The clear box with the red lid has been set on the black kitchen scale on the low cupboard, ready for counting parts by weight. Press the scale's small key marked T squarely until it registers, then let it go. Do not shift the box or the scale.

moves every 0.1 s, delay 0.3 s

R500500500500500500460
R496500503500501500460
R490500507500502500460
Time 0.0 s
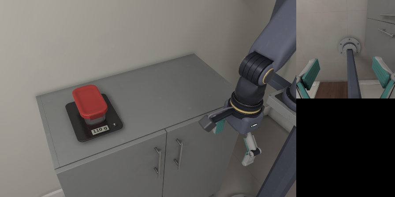C541 R550629353500600500455500589096e595521385

R483501513500503500500
R476501520500505500500
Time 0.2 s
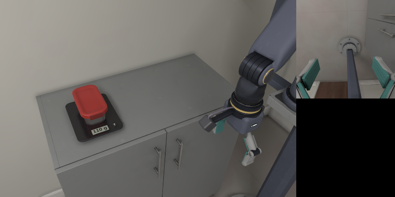C541 R549629354500600500456500590096e595521385

R469501525500507500460
R464501529500508500460
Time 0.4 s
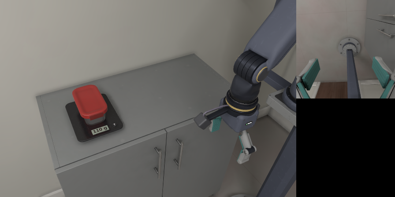C541 R544629358500600500459500591090e593522385

R461502531500508500460
R461503531500508501460
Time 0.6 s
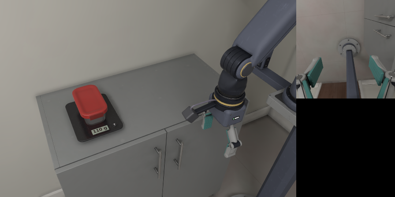C541 R539629362500600500463500593078e590523385

R461503531501508501460
R461504530501508500460
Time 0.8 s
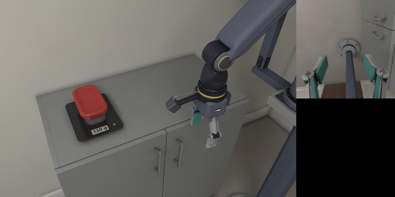C541 R528630371501600499470501595055e585525386

R461505531500508500460
R461505531500508501467
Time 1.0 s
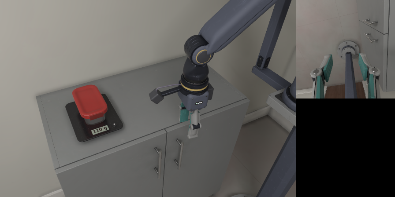C541 R519630377501600500476500597037e579528387

R461506530500508501500
R461508530500508501500
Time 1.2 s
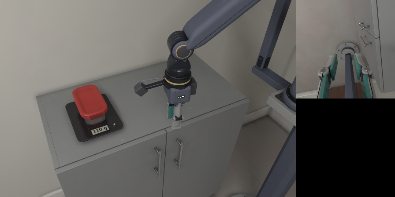C541 R512631383501600500481500598024e573531389

R461510531500509501500
R462511530500509501500
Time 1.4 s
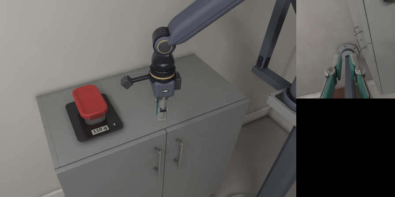C541 R504633389501600500487500599006e566536391

R462513529501508500500
R463515529501508500500
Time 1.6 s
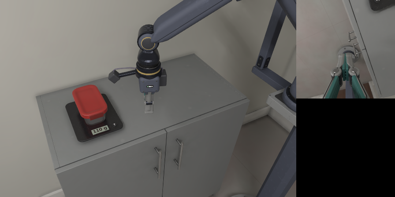C541 R495635396500600500494500600000e560541393

R466517527500508501500
R469518524500507501500
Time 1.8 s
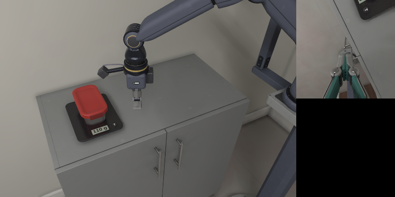C541 R486638403501600500500500600000e553549396

R474517519500506501500
R480516515500505501500
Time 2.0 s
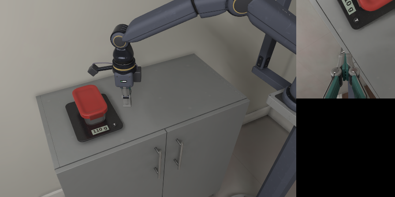C541 R477642411501600500508500600000e547557399

R486513511500503501500
R491509507500502501500
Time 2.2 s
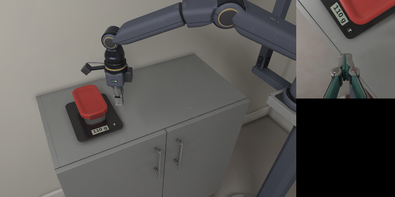C541 R472646414501600500512500599000e543566402

R494505503
hold
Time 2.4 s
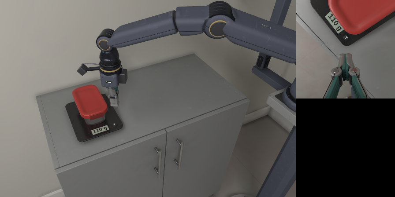C541 R469649417501600500514500599000e541573404

hold
R500501499
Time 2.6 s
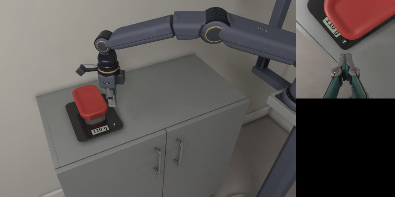C541 R468650417500600500514500599000e540575405

R500508498
R500517497501501500500
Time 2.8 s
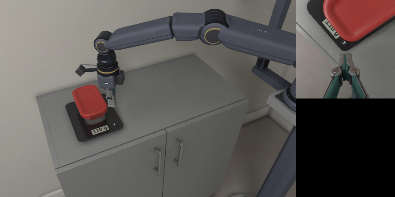C541 R468650417500600500514500599000e540575405

R500527497
R500533498
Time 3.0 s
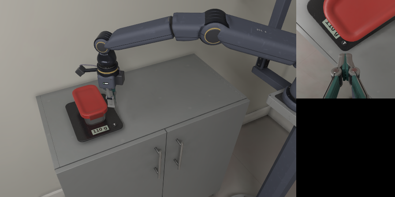C541 R468651417500600500514500599000e540576405

R500533499
R500528500
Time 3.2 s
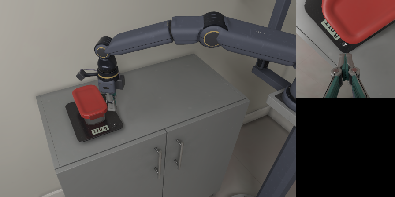C541 R468659416500600501515499599000e539579404

R500520500
R500513500
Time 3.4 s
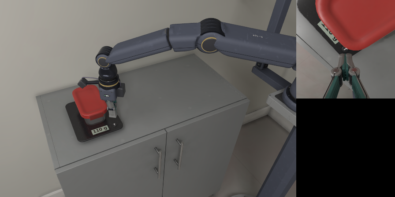C541 R468666416500600501515499599000e538583404

R500509500
R499506500
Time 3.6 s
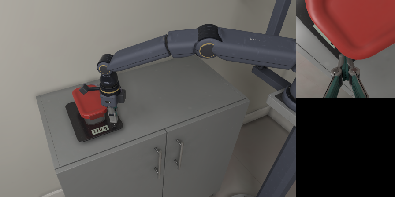C541 R468669416500600501515499599000e537586405

R500505500
R500504500
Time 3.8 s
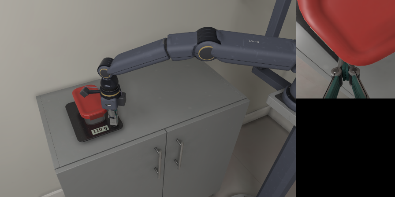C541 R468671416500600501515499599000e537588405

hold
hold
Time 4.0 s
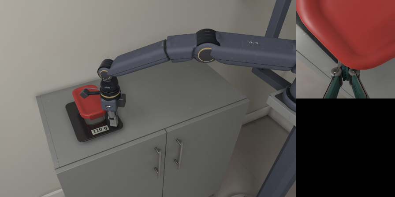C541 R468672416500600501515499599000e537588405

R501495500
R501487500
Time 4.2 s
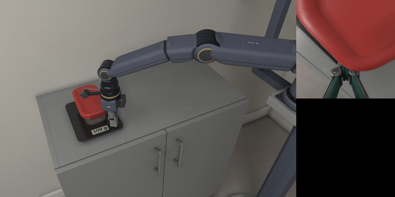C541 R468672416500600501515499599000e537589405

R500476500
R499466500
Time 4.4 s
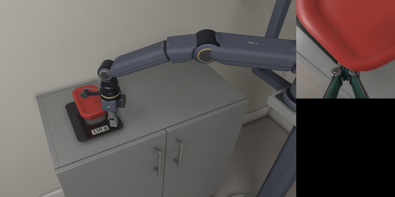C541 R468671416500600501515499599000e537588405

R500460500
R502458499500500500540
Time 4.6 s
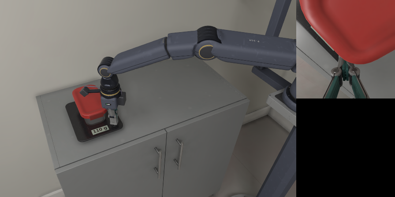C541 R468665416500600501515499599000e538584405

R508459499500500500540
R515461498500500499540
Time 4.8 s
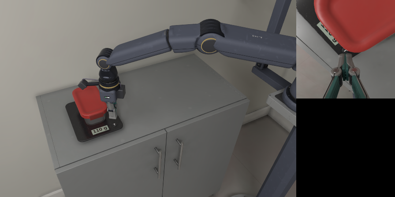C541 R468655416499600501515500599000e539579404

R520466497500500499540
R524471497500500500540
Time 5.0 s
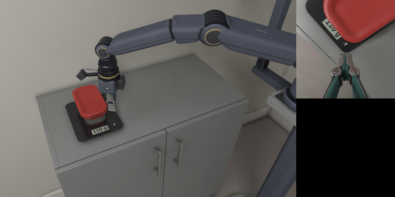C541 R470648416499600501515500599000e541571404

R525476498500500500540
R524481497500500499540
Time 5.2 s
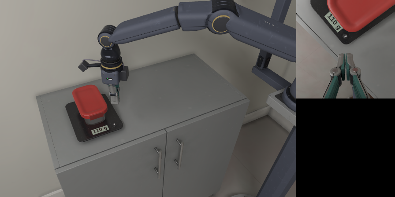C541 R475639415500600501515500599012e545562402

R521486497500500499540
R518490498500500500540
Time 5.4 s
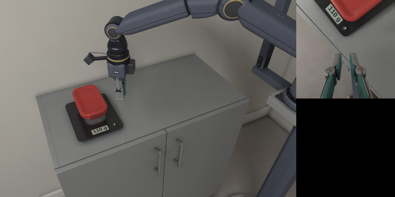C541 R480635415499600501515500599025e550554401

R513494499500500500540
R508497499500500499540
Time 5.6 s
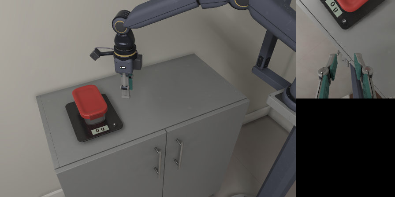C541 R485632414500600501515499599043e553548400

R504499500500500499536
hold
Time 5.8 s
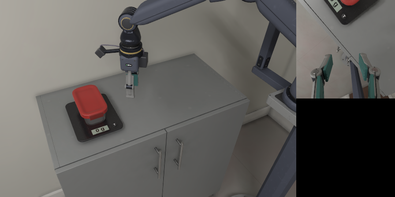C541 R488630414499600501515500599060e556545400

R500500500
hold
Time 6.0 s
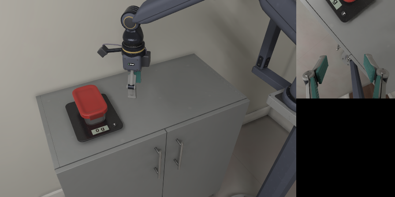C541 R489630414500600501515499599082e557544400

hold
hold
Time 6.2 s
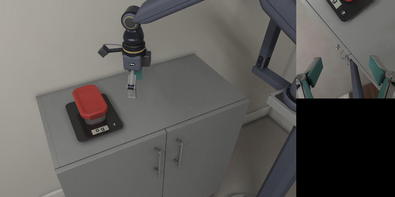C541 R489630414500600501515499599095e557544400

hold
hold
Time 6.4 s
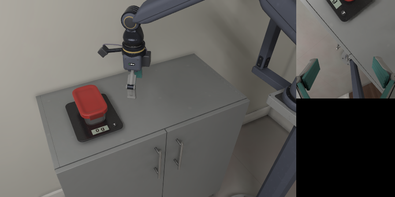C541 R489630413500600501515499599096e557544400

hold
hold
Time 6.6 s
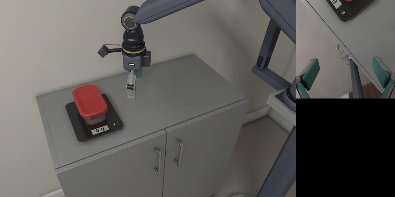C541 R489630413500600501515499599096e557544400

hold
hold
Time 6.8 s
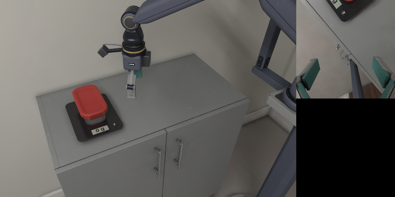C541 R489630413500600501515499599096e556544400

hold
hold
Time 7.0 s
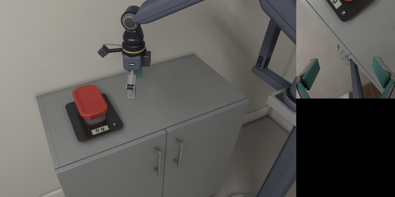C541 R489630413500600501515499599096e556544400

done
